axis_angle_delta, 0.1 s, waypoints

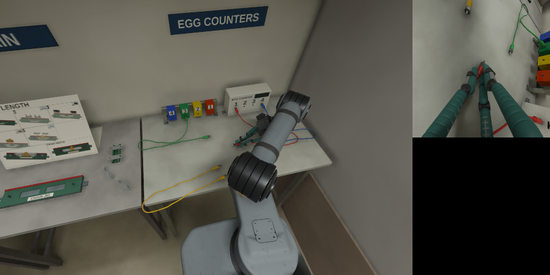R 566 -158 21, 15 69 -71, 15 69 70, 17. Base. Camera 13 151 811, 62 -14 -78, -23 -97 0

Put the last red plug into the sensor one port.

position: 0.1 0.2 -0.2; rotation: -0.35 0.59 -0.73 0.2; gripper: 0.0
base: 0.0 0.0 0.0
